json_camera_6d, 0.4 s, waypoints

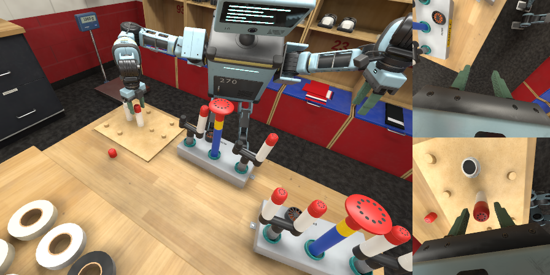R -341 -144 957, -7 72 69, 52 -57 64, 57. L 477 -99 598, -7 72 69, 26 -66 71, 49. Base. Camera 705, 7 -72 -70
{"right": {"position": [-0.341, -0.144, 0.957], "rotation": [-0.850, -0.405, 0.336, 0.522, -0.567, 0.637], "gripper": 0.057}, "left": {"position": [0.477, -0.099, 0.598], "rotation": [-0.962, -0.234, 0.143, 0.265, -0.656, 0.706], "gripper": 0.049}, "base": [0.000, 0.000, 0.000]}

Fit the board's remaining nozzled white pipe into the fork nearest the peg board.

{"right": {"position": [-0.341, -0.144, 0.957], "rotation": [-0.850, -0.411, 0.330, 0.522, -0.568, 0.636], "gripper": 0.000}, "left": {"position": [0.477, -0.098, 0.599], "rotation": [-0.962, -0.234, 0.143, 0.265, -0.657, 0.706], "gripper": 0.049}, "base": [0.000, 0.000, 0.000]}
